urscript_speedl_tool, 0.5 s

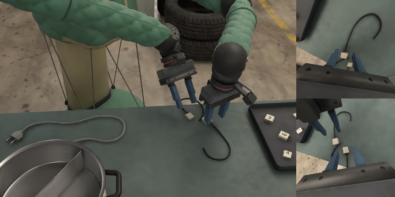R 118 653 757, 32 78 -54, -86 0 -51, 42. L 197 655 695, -4 100 6, -87 0 -50, 42. Camera 700, 0 64 76, 100 0 0

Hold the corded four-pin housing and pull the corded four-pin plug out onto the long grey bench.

speedl(in_tool([0.006, -0.002, -0.137, 0.00, 0.00, 0.00]), a=5) # right
rq_move(158) # right
speedl(in_tool([0.072, -0.004, -0.115, 0.00, 0.00, 0.00]), a=5) # left
rq_move(158) # left
